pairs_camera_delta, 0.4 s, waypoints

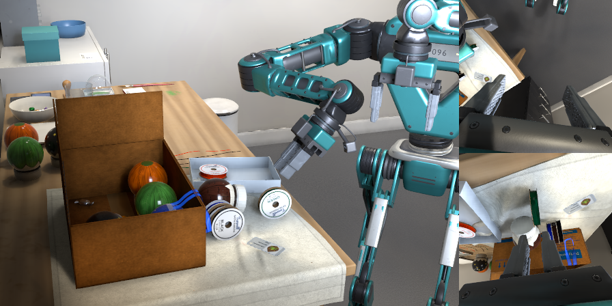R 122 35 1271, -64 75 16, 28 42 -86, 23. L 339 -67 1119, -1 92 39, 89 19 -41, 94. Camera 653, 1 -92 -39

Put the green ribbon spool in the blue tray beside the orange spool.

R: position x=+11 y=+9 z=+2 rotation rx=-2.8 ry=+2.3 rz=+0.3 | L: position x=+0 y=+0 z=+0
